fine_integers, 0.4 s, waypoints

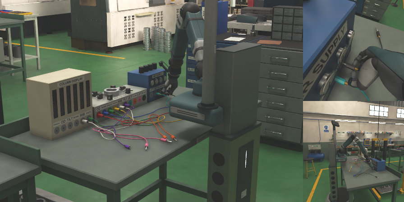R 535 -275 27, 40 40 -82, 3 -91 -42, 8, tips 12 31 106, 19 62 109, 7 44 67. Base. Camera -1110 1776 767, 62 -73 -28, -76 -65 0
53480,-27450,2708,-26470,878,-5654,751,1188,3056,10584,1895,6238,10908,678,4377,6736,0,0,0

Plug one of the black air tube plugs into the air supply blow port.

52860,-27750,2769,-26633,708,-5756,1011,1688,2956,10684,1795,6538,10808,657,4367,7434,-27,0,-11
